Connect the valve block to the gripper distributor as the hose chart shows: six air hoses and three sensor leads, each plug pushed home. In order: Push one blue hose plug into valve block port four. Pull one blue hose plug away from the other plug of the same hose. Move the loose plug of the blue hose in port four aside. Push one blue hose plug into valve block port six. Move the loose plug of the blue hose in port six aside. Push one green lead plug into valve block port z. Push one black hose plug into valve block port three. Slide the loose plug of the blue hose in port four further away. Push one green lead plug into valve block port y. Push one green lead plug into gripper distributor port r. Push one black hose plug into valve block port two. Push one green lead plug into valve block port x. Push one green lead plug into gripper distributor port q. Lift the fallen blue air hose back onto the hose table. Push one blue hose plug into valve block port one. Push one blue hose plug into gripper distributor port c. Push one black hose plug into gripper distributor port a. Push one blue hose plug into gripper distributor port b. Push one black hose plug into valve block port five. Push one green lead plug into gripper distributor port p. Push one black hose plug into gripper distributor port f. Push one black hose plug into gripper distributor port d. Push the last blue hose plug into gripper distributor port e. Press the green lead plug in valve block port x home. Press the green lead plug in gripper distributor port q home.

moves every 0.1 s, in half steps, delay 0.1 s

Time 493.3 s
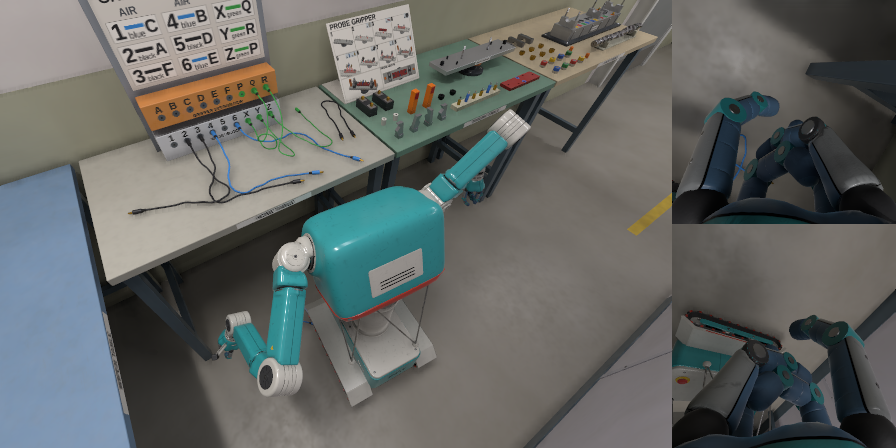C551 R654765493512596475526472407000t500518595i515500623m500484567r485500623e639651468 L399810350459591488413458475000t500482595i515500623m500516567r485500623e464731306

R500504500e491502513 L500502500e525528508
R500516500e474508530 L502516500e562578529
R500530500498500498500e480524522 L502530500e580608546
R500532500e511542485 L502534500e568604553
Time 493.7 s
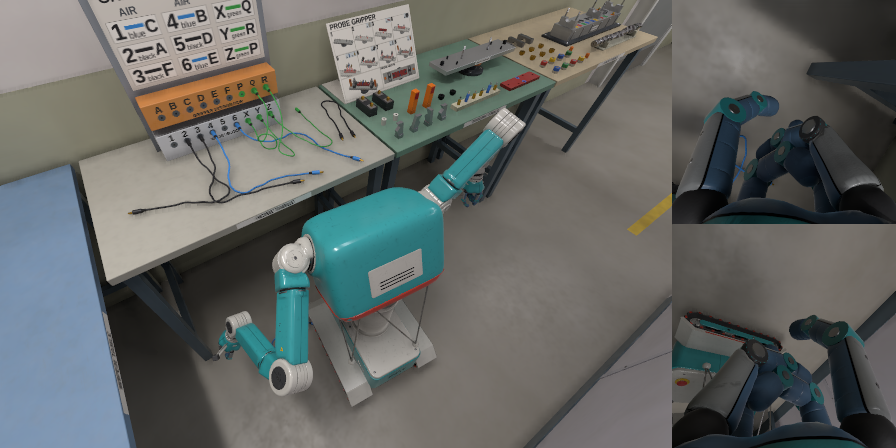C551 R654769493513596474526471408000t500518595i515500623m500484567r485500623e636653472 L399814350460591488413458474000t500482595i515500623m500516567r485500623e474745312

R500524498500500502500e546552442 L500524502e552586550
R500510498502500502500e551542438 L500510502e537562541
Re530522468 Le520530525
L500498500500500500500
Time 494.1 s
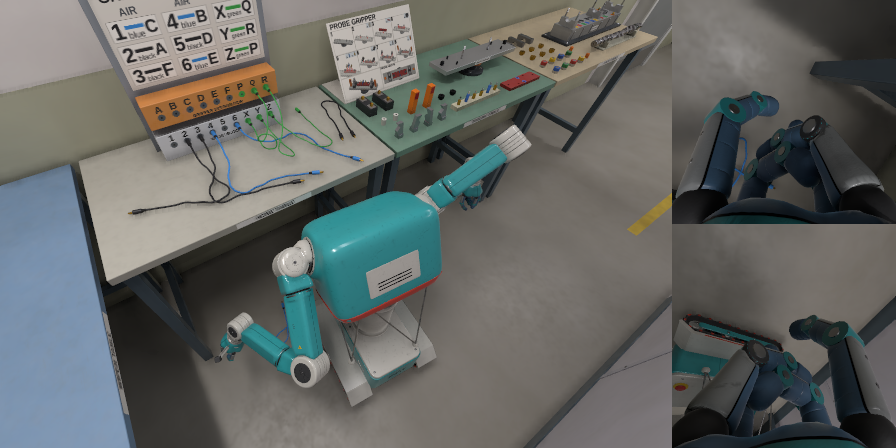C551 R654772493513596475526473407000t500518595i515500623m500484567r485500623e643661463 L399817350459591488413458474000t500482595i515500623m500516567r485500623e482758319

hold
hold
L507510513502498496500
L516524527503498490500
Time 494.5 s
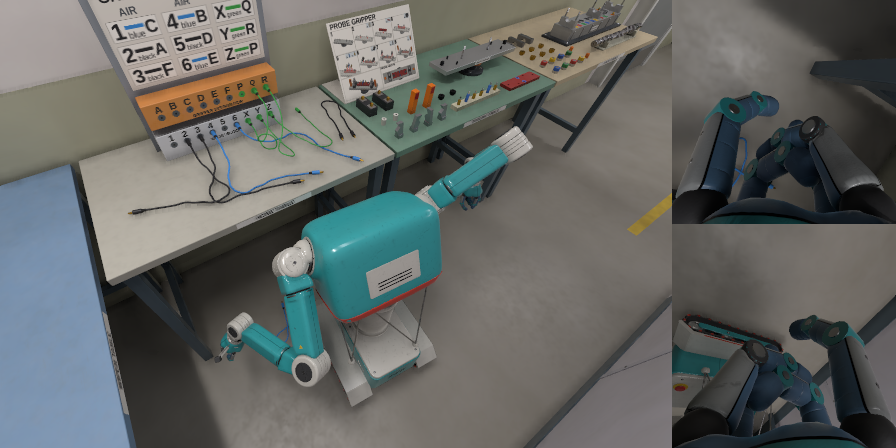C551 R654772493513596475526472408000t500518595i515500623m500484566r485500623e644662462 L399818351461591488413459474000t500482595i515500623m500516567r485500623e483759321

L525536542505496486500
L532546554507494481500
L537552559506492477500
L539554561506492477500
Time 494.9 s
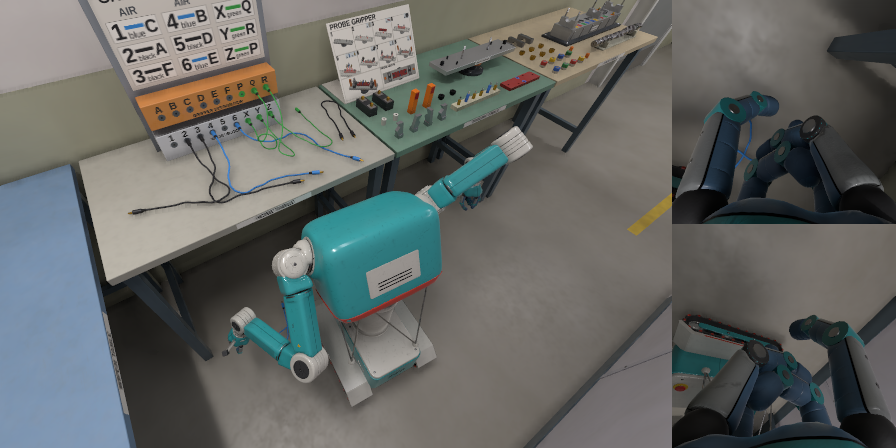C551 R654772493513596475526472408000t500518595i515500623m500484567r485500623e644662462 L405827360471595491410470469000t500482595i515500623m500516567r485500623e481765324

L539554561508492479500
L537554561508494477500
L537554561508494477500
L537554561508492479500
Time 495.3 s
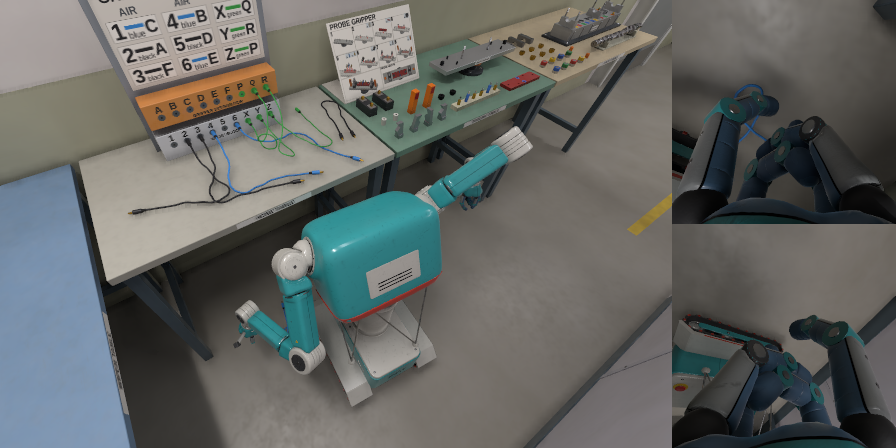C551 R654772493513596475526472408000t500518595i515500623m500484567r485500623e644662462 L414841375490599496408489462000t500482595i515500623m500516567r485500623e478776335

L539552559508492479500
L538552555509494481500
L538550551509494483500
L538548547509492483500
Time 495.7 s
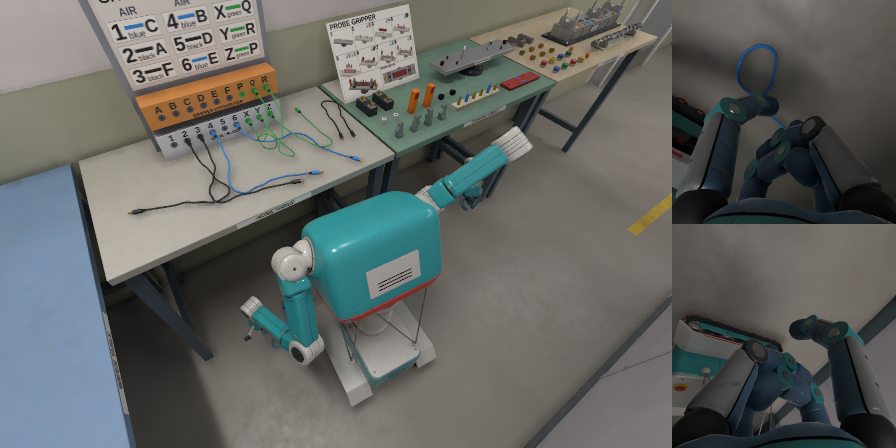C551 R654772493513596475526472408000t500518595i515500623m500484567r485500623e644662462 L422852386503600501410503458000t500482595i515500623m500516567r485500623e477781342

L537548541507492485500
L537546535507494487500
L539544531507494487500
L538544529505494490500
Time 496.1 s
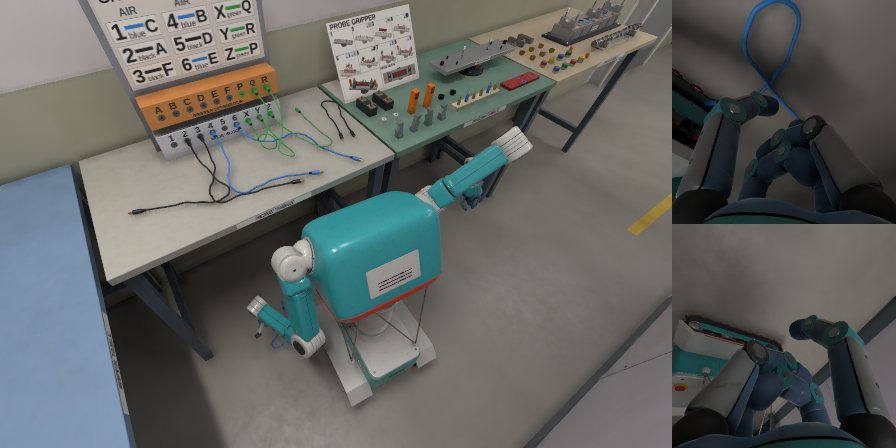C551 R654772493513596475526472408000t500518595i515500623m500484567r485500623e644662462 L430863395514599507413515453000t500482595i515500623m500516567r485500623e478785349

L538544529505494490500
L540544527505494490500
L538542527505494492500
L538542527507494491500
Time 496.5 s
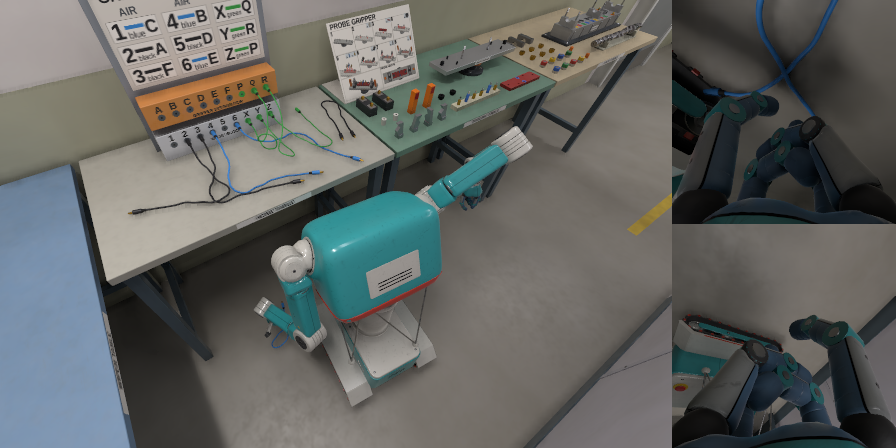C551 R654772493513596475526472408000t500518595i515500623m500484567r485500623e644662462 L439873401521597512417524450000t500482595i515500623m500516567r485500623e479788355

L538542527507494489500
L536542525505494492500
L530532522504496494500
L521522514504498494500
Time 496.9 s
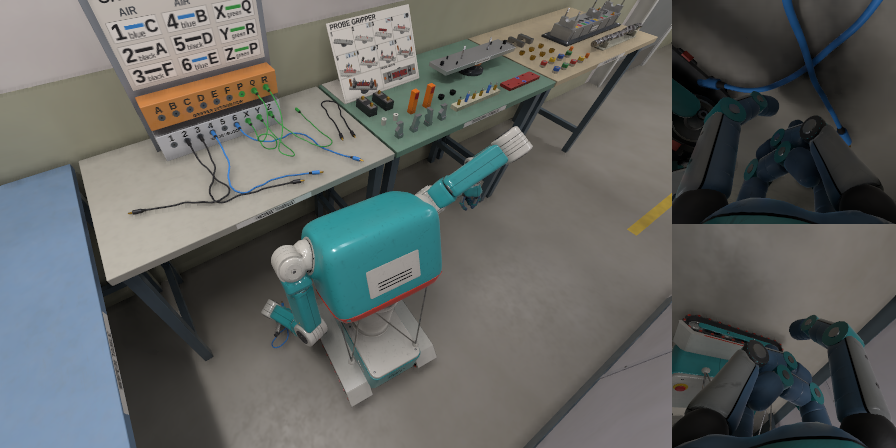C551 R654772493513596475526472408000t500518595i515500623m500484567r485500623e644662462 L448883408527595518421533447000t500482595i515500623m500516567r485500623e479790362

L511510507
hold
hold
hold
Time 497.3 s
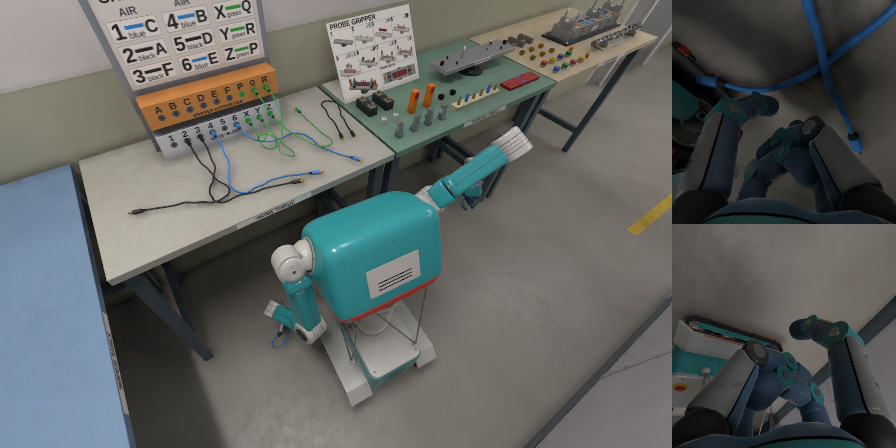C551 R654772493513596475526472408000t500518595i515500623m500484567r485500623e644662462 L449885409529594519422534448000t500482595i515500623m500516567r485500623e479791363

L504500500502510498500
L508502501504522494500
L510504503505532492500e475506508
L514506503505536492500
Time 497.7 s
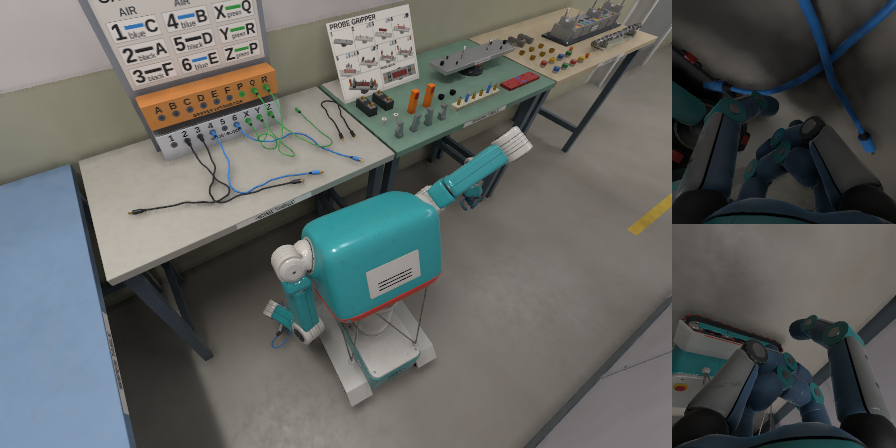C551 R654772493513596475526472408000t500518595i515500623m500484567r485500623e644662462 L450886409535592516417538460000t500482595i515500623m500516567r485500623e475791363

L516506503505536490500
L514504503503536490500
L514504505501536490500
L514506505501536490500
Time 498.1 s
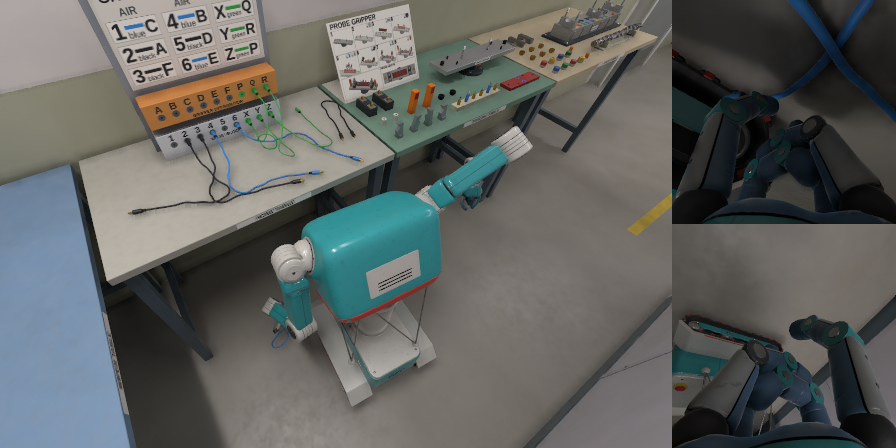C551 R654772493513596475526472408000t500518595i515500623m500484567r485500623e644662462 L454887409544589509412545482000t500482595i515500623m500516567r485500623e470792365

L516512503501532490500e457504517
L518518501501526492500
L516520499500516496500
L514518501500506498500
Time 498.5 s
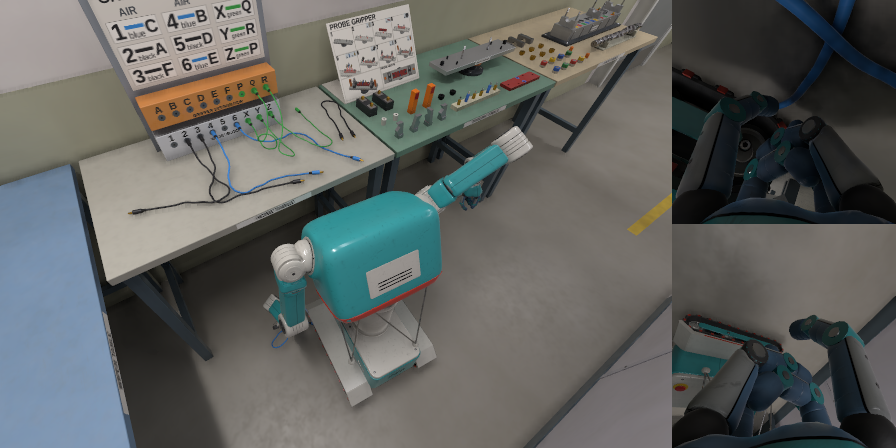C551 R654772493513596475526472408000t500518595i515500623m500484567r485500623e644662462 L458891410551586499414551502000t500482595i515500623m500516567r485500623e462794369

hold
L502502500
L500498500
hold
hold
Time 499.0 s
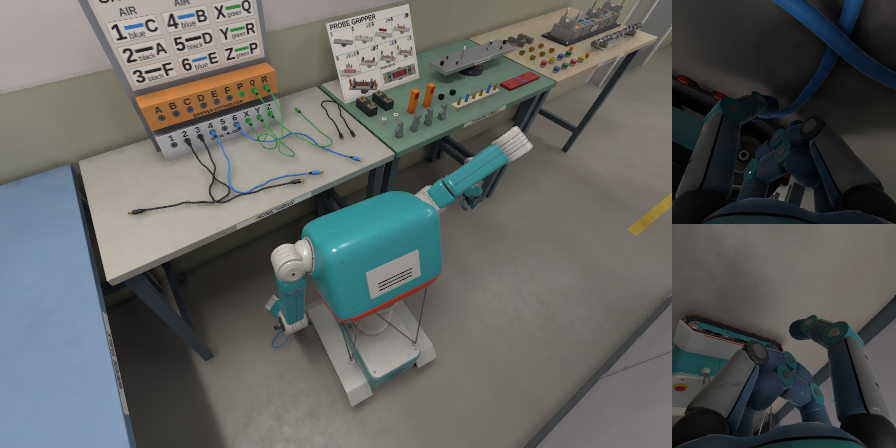C551 R654772493513596475526472408000t500518595i515500623m500484567r485500623e644662462 L459893410551586498414551503000t500482595i515500623m500516567r485500623e462794372

L502500500
L504504500
L506506502
L504508502
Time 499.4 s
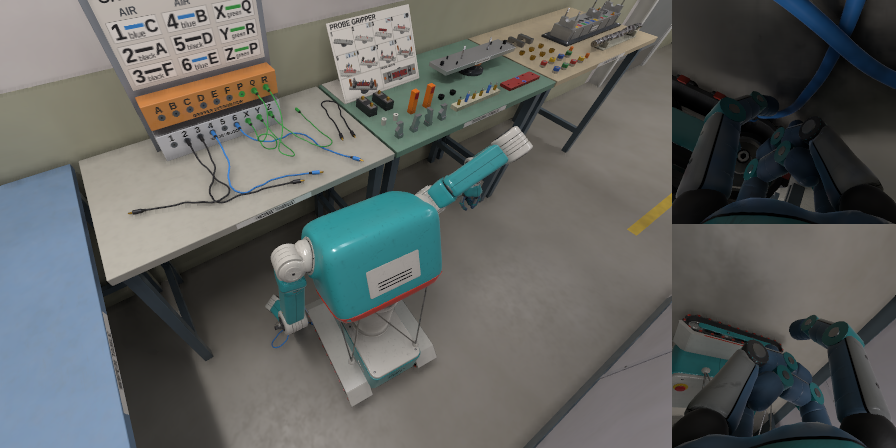C551 R654772493513596475526472408000t500518595i515500623m500484567r485500623e644662462 L459894410551586498414551502000t500482595i515500623m500516567r485500623e462794372

L502508500
L500508500
L500498500
Lr498500501
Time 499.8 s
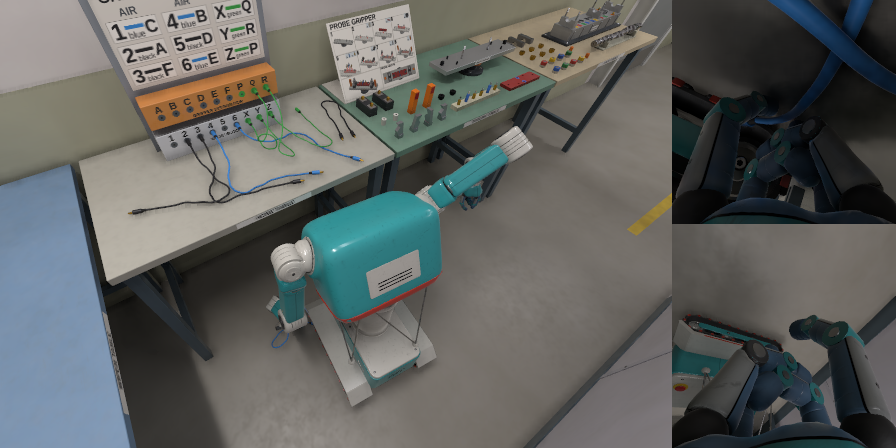C551 R654772493513596475526472408000t500518595i515500623m500484567r485500623e644662462 L460895410551586498414551502000t500482595i515500623m500516567r486500623e461794373

Li499500501
Lr497500501
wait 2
Lr498500501
L502500500i501500500
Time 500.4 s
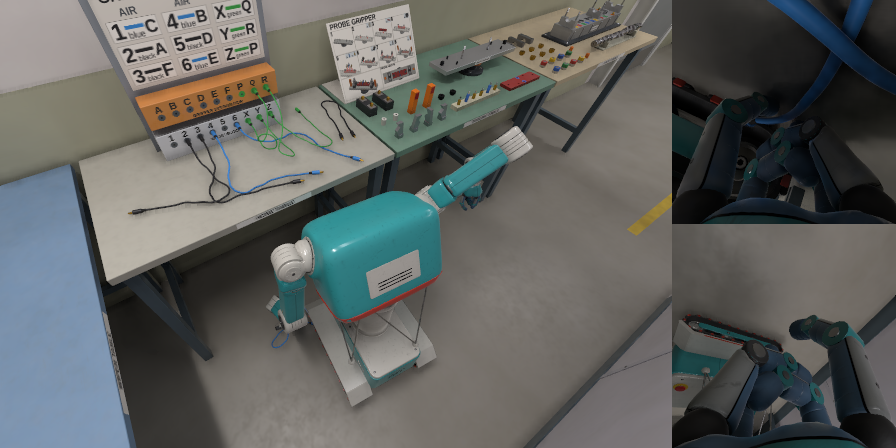C551 R654772493513596475526472408000t500518595i515500623m500484567r485500623e644662462 L460895410551586498414551502000t500482595i514500623m500516567r484500623e461794373

Li501500499r499500501
Li502500499r500500501
Lr500500501
Li501500500r500500501
Li499500501
hold
Lr498500500
hold
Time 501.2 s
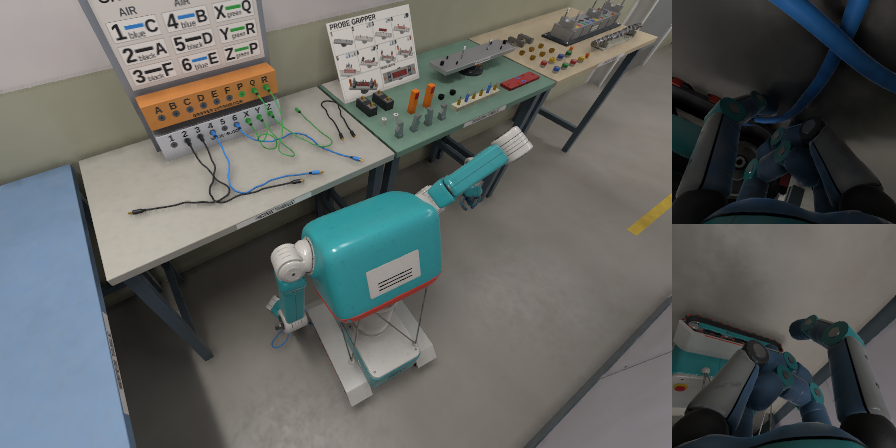C551 R654772493513596475526472408000t500518595i515500623m500484567r485500623e644662462 L460895410551586499414551503000t500482595i515500623m500516567r486500623e461794373

Lr497500500
Li499500500
Li488500495r512500495
Li488500495r513500495
hold
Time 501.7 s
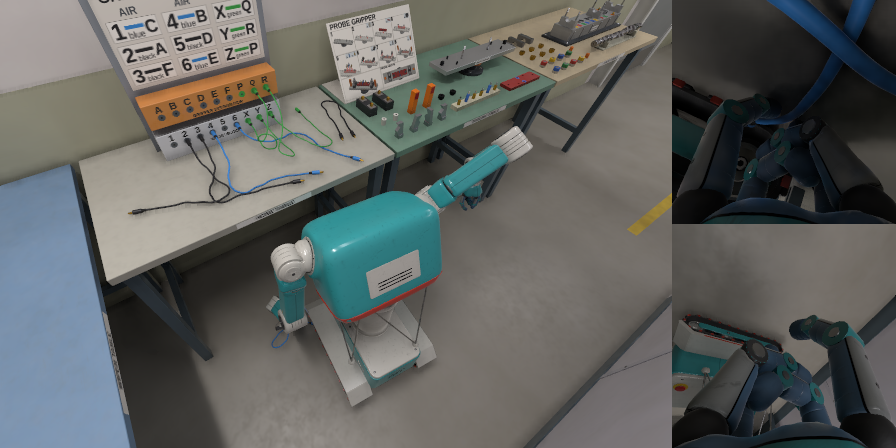C551 R654772493513596475526472408000t500518595i515500623m500484567r485500623e644662462 L460895410551586498414551502000t500482595i510500621m500516567r489500621e461794373

Li494500497r505500498
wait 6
Li489500495r509500496
Li486500491r514500491
hold
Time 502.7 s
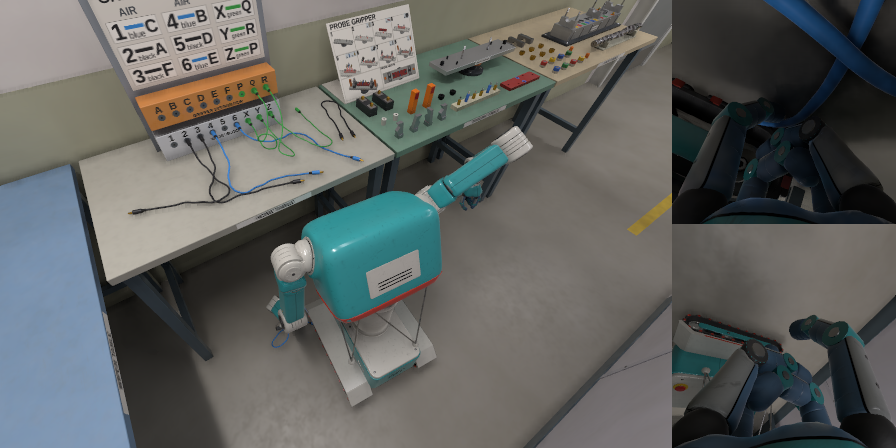C551 R654772493513596475526472408000t500518595i515500623m500484567r485500623e644662462 L460895410551586498414551502000t500482595i508500621m500516567r493500621e461794373

Li486500491
Li486500491
Lr514500491
hold
hold
Li486500491
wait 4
Li486500491r514500491
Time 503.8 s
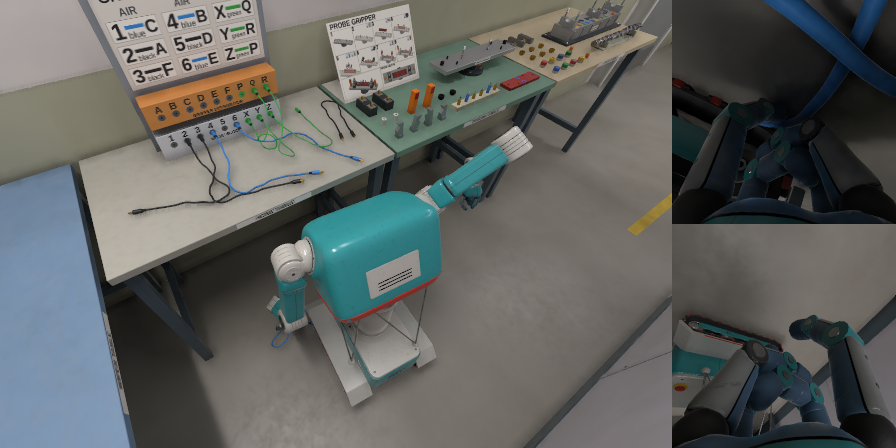C551 R654772493513596475526472408000t500518595i515500623m500484567r485500623e644662462 L460896410551586498414551502000t500482595i507500621m500516567r494500620e462794373

L496498502
L492496503
L488496503
L484496503r514500490
L482496503
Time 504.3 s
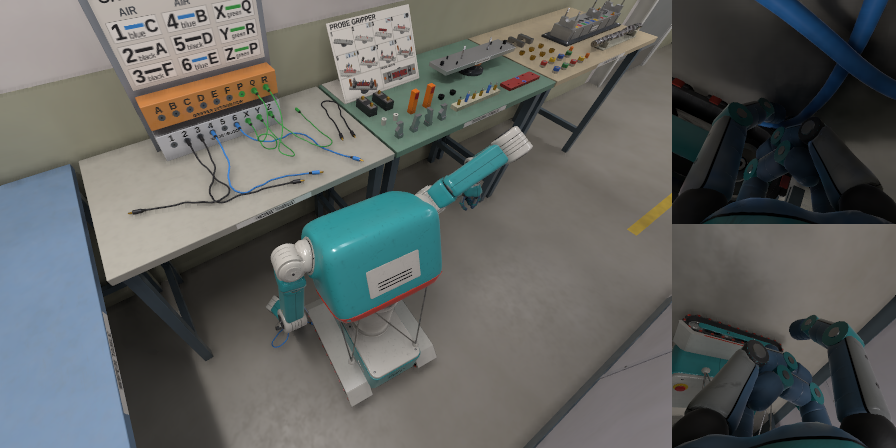C551 R654772493513596475526472408000t500518595i515500623m500484567r485500623e644662462 L460896410552586498414552502000t500482595i507500621m500516567r494500620e461794374

L480496506
L502496500
hold
L504498498500500498500i487500490r512500491
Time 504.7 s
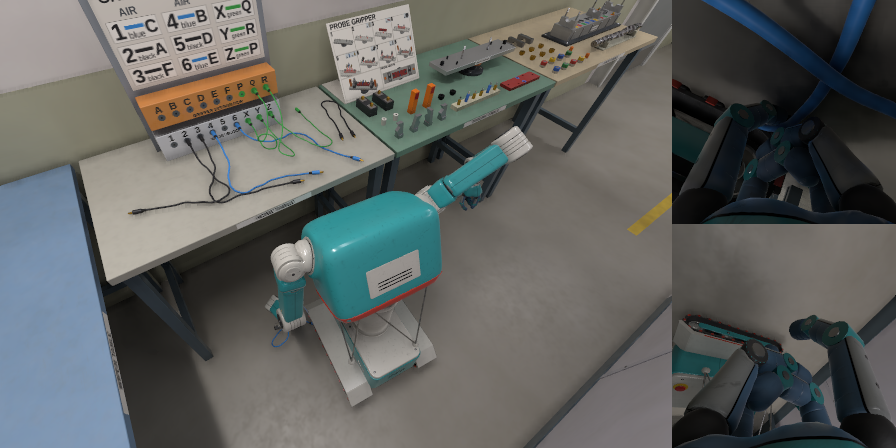C551 R654772493513596475526472408000t500518595i515500623m500484566r485500623e644662462 L459896410551586498414551502000t500482595i505500619m500516567r498500617e461794374

hold
hold
hold
hold
